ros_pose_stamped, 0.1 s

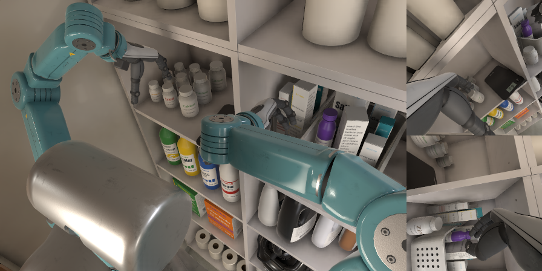R 419 -62 1667, 49 -45 -74, 85 45 29, 17, tips 16 35 121, 20 63 123, 4 70 124. L 331 268 1720, -3 3 -100, -100 -6 3, 96, tips 15 12 123, 21 -106 124, 4 -106 125. Camera 0 -256 2135, 47 52 -71, 64 -76 -13
right_pose: {position: {x: 0.4188, y: -0.0621, z: 1.6666}, orientation: {x: 0.524, y: 0.773, z: -0.052, w: 0.354}}
right_gripper: {position: 0.0166}
right_thumb: {thumb_x: 0.0163, thumb_y: 0.0347, thumb_z: 0.1215}
right_index: {index_x: 0.0204, index_y: 0.0627, index_z: 0.1232}
right_middle: {middle_x: 0.0042, middle_y: 0.0700, middle_z: 0.1241}
left_pose: {position: {x: 0.3307, y: 0.2685, z: 1.7198}, orientation: {x: -0.727, y: 0.686, z: 0.023, w: 0.001}}
left_gripper: {position: 0.0960}
left_thumb: {thumb_x: 0.0151, thumb_y: 0.0119, thumb_z: 0.1231}
left_index: {index_x: 0.0212, index_y: -0.1056, index_z: 0.1243}
left_middle: {middle_x: 0.0041, middle_y: -0.1062, middle_z: 0.1253}

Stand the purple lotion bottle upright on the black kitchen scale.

right_pose: {position: {x: 0.4338, y: -0.0589, z: 1.6582}, orientation: {x: 0.468, y: 0.778, z: -0.066, w: 0.414}}
right_gripper: {position: 0.0398}
right_thumb: {thumb_x: 0.0149, thumb_y: 0.0195, thumb_z: 0.1241}
right_index: {index_x: 0.0208, index_y: 0.0744, index_z: 0.1252}
right_middle: {middle_x: 0.0042, middle_y: 0.0746, middle_z: 0.1247}
left_pose: {position: {x: 0.3305, y: 0.2682, z: 1.7197}, orientation: {x: -0.727, y: 0.686, z: 0.024, w: 0.002}}
